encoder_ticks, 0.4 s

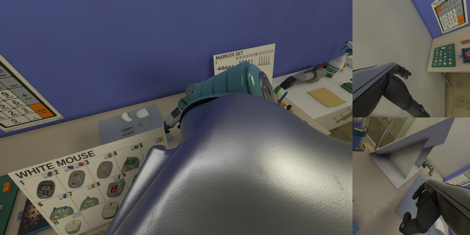R joints -40 28 40 118 77 -74 -70, 212 -414 895, 4 -4 -100, 66 75 0, 25, tips 16 19 106, 16 75 108, 6 43 74. L joints 22 78 18 113 79 -94 19, 399 459 1240, 0 0 -100, -100 0 0, 96, tips 15 12 123, 21 -106 124, 4 -106 125. Torso joints 404. Base. Head -69 51. Camera 66 -71 1454, 23 -59 -78, -93 -36 0
1596,2371,2499,3396,2929,1207,1256,25,16,19,106,16,75,108,6,43,74,2297,2936,2255,3334,2949,982,2263,96,15,12,123,21,-106,124,4,-106,125,404,0,0,2048,1264,2629

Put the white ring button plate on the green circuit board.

1851,2528,2347,3254,2931,1175,1295,26,16,19,106,16,74,107,6,43,75,2296,2935,2257,3335,2949,981,2263,96,15,12,123,21,-106,124,4,-106,125,404,0,0,2048,1264,2629
